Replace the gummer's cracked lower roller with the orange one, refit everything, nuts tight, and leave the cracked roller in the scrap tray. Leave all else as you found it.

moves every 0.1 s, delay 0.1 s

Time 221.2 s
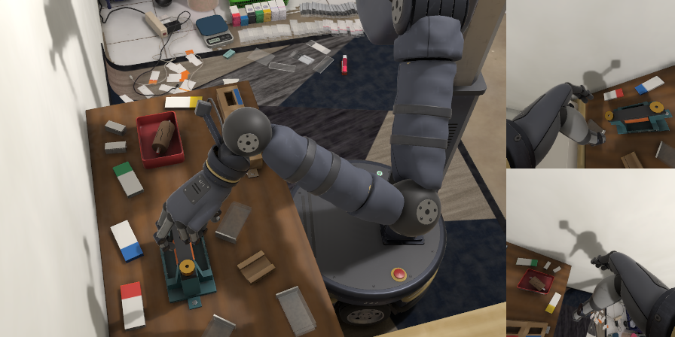C551 R450655499500600500400500499096t515488623i521606624m504606625r487607622l472604602e489625577 L471701380499600500584501554075t515498625i524409626m506409625r490460566l478461559e562692383

hold
hold
hold
hold
hold
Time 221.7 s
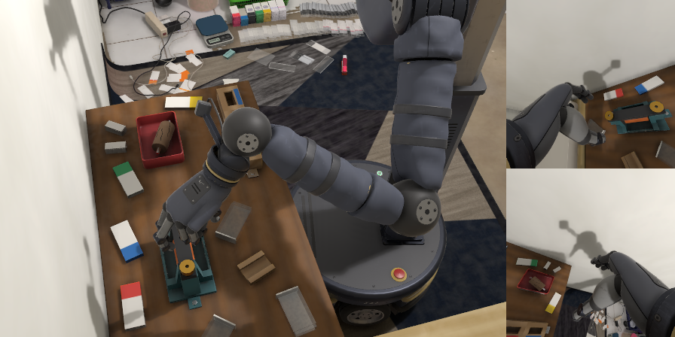C551 R450655499500600500400500499096t515488623i521606624m504606625r487607622l472604602e489625577 L471701380500600500584501554075t515498625i524409626m506409625r490460566l478461559e562692383

hold
hold
hold
hold
hold
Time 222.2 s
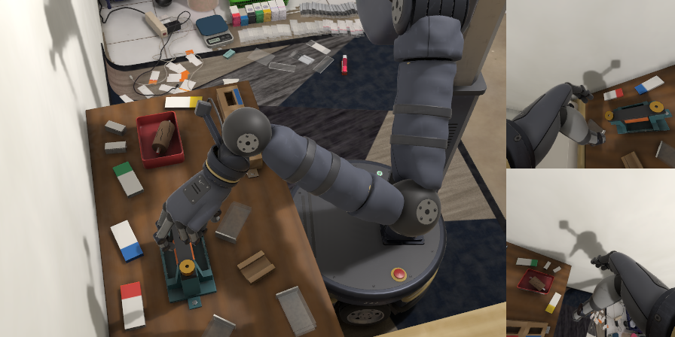C551 R450655499500600500400500499096t515488623i521606624m504606625r487607622l472604602e489625577 L471701380500600500584501554075t515498625i524409626m506409625r490460566l478461559e562692383

done
